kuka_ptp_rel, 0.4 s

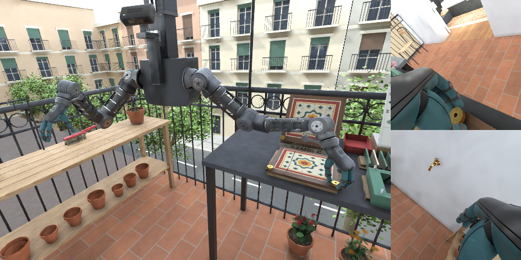R joints 33 26 -14 116 25 -104 23, 556 -244 213, 0 0 -100, 100 0 0, 96, tips 15 -12 123, 21 106 124, 4 106 125, -13 107 122. L joints -14 43 67 70 38 -68 -15, 216 877 44, -1 0 -100, -64 -76 1, 25, tips 15 -28 124, 25 -67 126, 6 -68 126, -10 -40 61. Torso joints 326. Base. Camera 1009 720 533, -82 -45 -36, -46 88 -6

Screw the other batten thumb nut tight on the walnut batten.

L: PTP_REL {A1 11.64, A2 -1.53, A3 -9.48, A4 1.40, A5 -36.96, A6 -11.95, A7 52.88}
L: GRIP(34.2)
L: SET_thumb({thumb_x -0.1, thumb_y 2.1, thumb_z 0.3})
L: SET_index({index_x -0.5, index_y -2.9, index_z 0.1})
L: SET_middle({middle_x 0.0, middle_y -2.9, middle_z -0.8})
L: SET_ring({ring_x 0.0, ring_y 0.0, ring_z 3.7})
